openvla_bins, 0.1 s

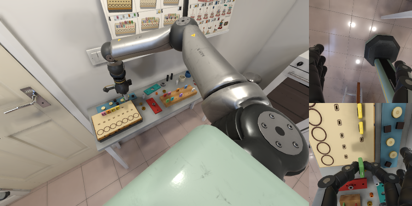R -183 -28 706, -3 60 80, -50 -70 51, 1, tips 0 -9 144, 23 78 145, 0 9 146, -23 78 145. L -481 290 279, 0 63 77, 80 -47 39, 126, tips 0 76 145, 23 -74 147, 0 -74 147, -23 -74 147. Base. Head -37 51. Camera 661, 0 -63 -77

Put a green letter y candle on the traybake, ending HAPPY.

123 134 133 128 128 128 0 128 128 128 128 128 128 128 128 128 128 128 128 127 128 128 128 128 128 255 128 128 128 128 128 128 128 128 128 128 128 128 128 128 128 128 128
